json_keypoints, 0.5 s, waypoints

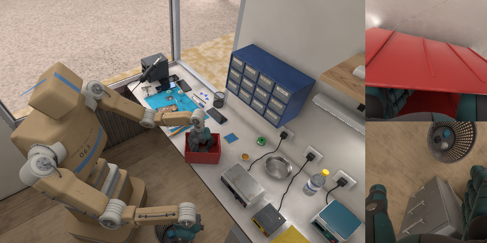R 661 -242 1, 0 0 -100, 0 100 0, 156, tips 0 -96 181, 43 93 184, 14 93 184, -14 93 184, -43 93 184. L 670 257 40, 15 -5 -99, 91 40 12, 44, tips 0 36 180, 43 -34 183, 14 -34 183, -14 -34 183, -43 -34 183. Camera 715 -584 1213, -13 66 -74, 98 19 -1
{"right": {"points": [661.3, -241.7, 121.0, 661.0, -330.2, 1.2, 660.9, -153.8, 0.8], "thumb": [0.0, -95.8, 180.6], "index": [42.7, 92.9, 183.7], "middle": [14.2, 92.9, 183.7], "ring": [-14.2, 92.9, 183.7], "little": [-42.7, 92.9, 183.7]}, "left": {"points": [651.3, 263.2, 158.5, 698.4, 269.7, 43.8, 640.6, 244.1, 36.3], "thumb": [0.0, 35.7, 180.1], "index": [42.7, -33.7, 183.5], "middle": [14.2, -33.7, 183.5], "ring": [-14.2, -33.7, 183.5], "little": [-42.7, -33.7, 183.5]}}

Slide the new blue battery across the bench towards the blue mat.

{"right": {"points": [661.5, -241.9, 120.7, 661.4, -330.3, 0.8, 661.3, -153.9, 0.5]}, "left": {"points": [651.1, 272.1, 220.7, 706.8, 273.3, 109.5, 648.4, 246.8, 99.0], "thumb": [0.0, 36.9, 179.9], "index": [42.7, -34.0, 183.4], "middle": [14.2, -33.7, 183.4], "ring": [-14.2, -33.7, 183.4], "little": [-42.7, -33.9, 183.4]}}
